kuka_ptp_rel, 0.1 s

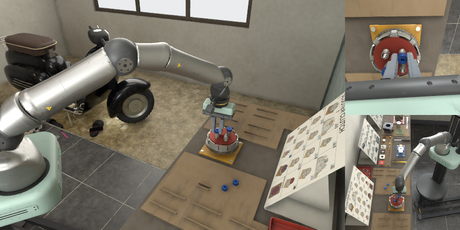R joints 3 60 9 59 -9 61 -38, 722 17 886, 0 0 -100, -69 72 0, 18. Torso joints 542. Base. Camera 289 -691 1506, 28 78 -56, 94 -35 -3

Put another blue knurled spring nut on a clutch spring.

PTP_REL {A1 -1.24, A2 -0.38, A3 -2.73, A4 0.59, A5 2.67, A6 -0.53, A7 11.98}
GRIP(12.5)
